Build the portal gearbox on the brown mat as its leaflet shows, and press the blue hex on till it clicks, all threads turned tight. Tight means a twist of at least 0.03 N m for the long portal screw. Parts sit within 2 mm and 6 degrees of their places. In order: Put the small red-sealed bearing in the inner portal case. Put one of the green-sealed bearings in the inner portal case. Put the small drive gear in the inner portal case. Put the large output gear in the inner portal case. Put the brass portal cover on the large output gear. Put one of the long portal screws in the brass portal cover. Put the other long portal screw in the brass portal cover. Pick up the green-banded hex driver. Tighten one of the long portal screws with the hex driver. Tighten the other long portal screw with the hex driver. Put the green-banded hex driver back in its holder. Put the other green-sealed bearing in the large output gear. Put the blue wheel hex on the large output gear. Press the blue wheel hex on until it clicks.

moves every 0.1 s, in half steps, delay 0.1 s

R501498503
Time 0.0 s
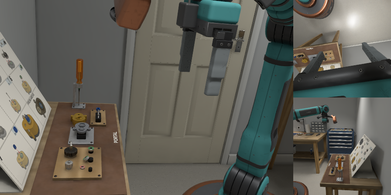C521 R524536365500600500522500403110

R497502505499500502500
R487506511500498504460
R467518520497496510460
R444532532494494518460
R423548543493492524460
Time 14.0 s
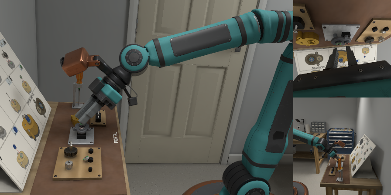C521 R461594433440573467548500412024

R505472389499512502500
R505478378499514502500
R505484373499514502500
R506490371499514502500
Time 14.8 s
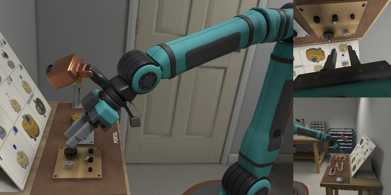C521 R462591395435573477534501406033

R503556483
R504542498
R503526502
R502512501
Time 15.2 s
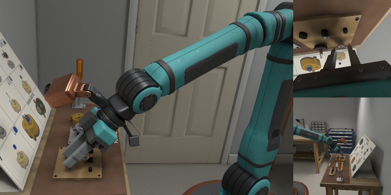C521 R462601391435573477534500406033

R502506501
hold
hold
hold
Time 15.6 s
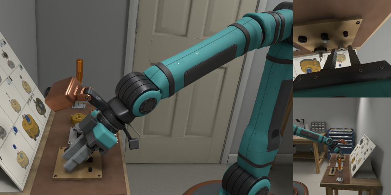C521 R462602391435573477534500406033

R502498501500502500468
hold
hold
hold
R502496501
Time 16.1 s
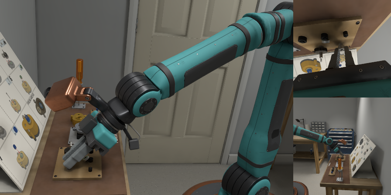C521 R462602391435573478533500406015

R502486501
R501472503
R502448508
R501432522
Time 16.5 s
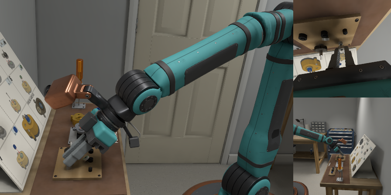C521 R462600392435573478533500406015

R500440558
R499460597
R497482626
R500494637499500502500
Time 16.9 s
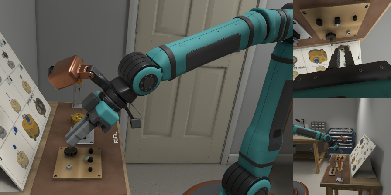C521 R462591402435573477533500406015

R500504634
R499508623
R500512595
R501514566
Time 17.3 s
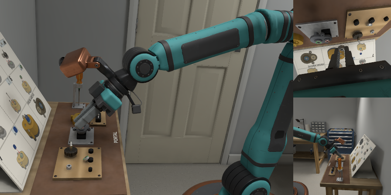C521 R462592423435572476533499406015

R501512538
R500510519
hold
R501502503
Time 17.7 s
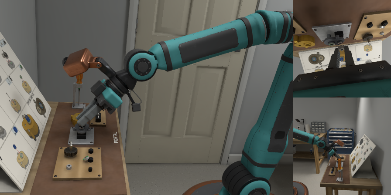C521 R462594430435572477533500406015

hold
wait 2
R503500499
R503504499
R503508499
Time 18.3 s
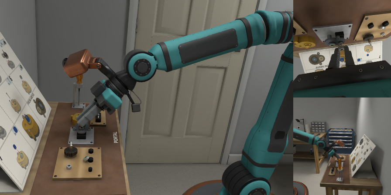C521 R462595430435572477533500406015

R502510501
R502508501
R502506501
hold
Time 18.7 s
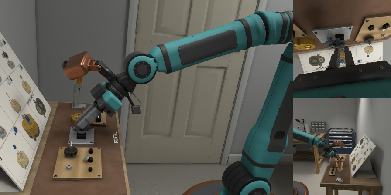C521 R462596430435572477533500406015

hold
R502502501501500498510
R502502501501500498508
hold
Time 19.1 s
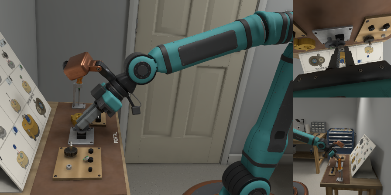C521 R462597430435572477533500406023

hold
hold
R503488499
R503472499
R501446494
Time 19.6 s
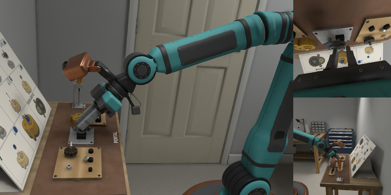C521 R462596430435573477533500406023

R500430481
R497440442
R495466402
R494496376
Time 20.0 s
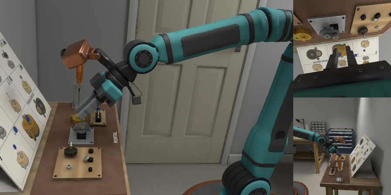C521 R461587425435573477533500406023

R494518373
R497546410
R499566451
R502562485
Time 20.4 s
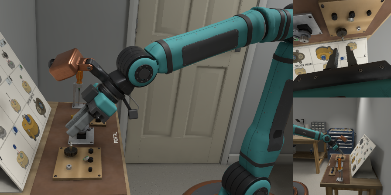C521 R460591406435573478533501406023

R503546499
R502526501
R502514501
hold
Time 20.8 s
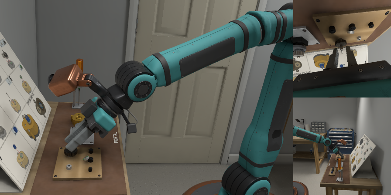C521 R460599405435573477533500406023

hold
hold
R502498501500500500477
hold
hold
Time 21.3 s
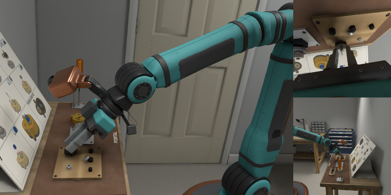C521 R460600405435573477533500406022

hold
R502496501
R502488501
R502476501
R502456504
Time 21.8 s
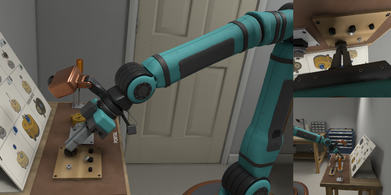C521 R460599405435573477533500406006

R504440514
R503438546
R503448578
R502466606
